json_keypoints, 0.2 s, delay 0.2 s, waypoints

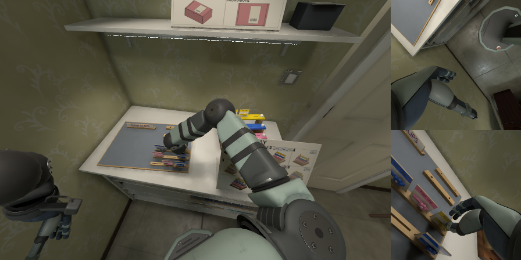R 570 -165 83, 10 -7 -99, 86 -50 12, 15, tips 12 25 105, 20 53 106, 5 53 105, -8 34 56. L 265 250 337, -71 44 -55, -62 0 79, 81, tips 13 10 103, 18 -89 104, 3 -90 105, -11 -90 102. Base. Head -26 47. Camera 126 -34 718, 61 -30 -73, -43 -90 0
{"right": {"points": [558.3, -156.2, 202.5, 555.5, -155.9, 81.3, 585.0, -173.3, 85.5], "thumb": [12.5, 25.5, 104.8], "index": [19.5, 52.6, 105.7], "middle": [5.1, 52.6, 105.3], "ring": [-8.1, 33.6, 55.6]}, "left": {"points": [349.8, 196.4, 403.2, 234.1, 249.5, 376.5, 296.2, 249.8, 297.4], "thumb": [12.6, 10.3, 103.3], "index": [17.7, -89.0, 104.3], "middle": [3.4, -89.5, 105.3], "ring": [-10.6, -90.1, 102.1]}, "base": [0.0, 0.0, 0.000], "head": [-0.449, 0.821]}

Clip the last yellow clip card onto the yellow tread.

{"right": {"points": [558.4, -156.3, 192.4, 555.4, -156.0, 71.2, 585.2, -173.6, 75.4], "thumb": [12.5, 25.6, 104.8], "index": [19.9, 54.4, 105.4], "middle": [5.1, 53.8, 105.0], "ring": [-8.1, 33.6, 55.4]}, "left": {"points": [349.7, 197.2, 403.2, 234.1, 250.4, 376.2, 296.4, 250.8, 297.3]}, "base": [-0.3, -0.7, 0.000]}
